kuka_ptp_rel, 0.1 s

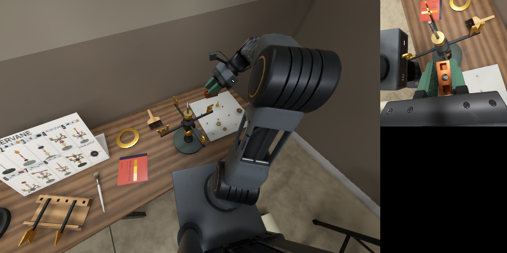R joints 23 12 106 38 89 51, 425 -33 376, -9 70 -71, 99 10 -2, 24. Torso joints 532. Base. Camera 8 151 786, 52 -12 -84, -22 -98 0

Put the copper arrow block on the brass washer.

PTP_REL {A1 -2.19, A2 -0.96, A3 -0.23, A4 -0.14, A5 1.30, A6 -0.01}
GRIP(0.6)
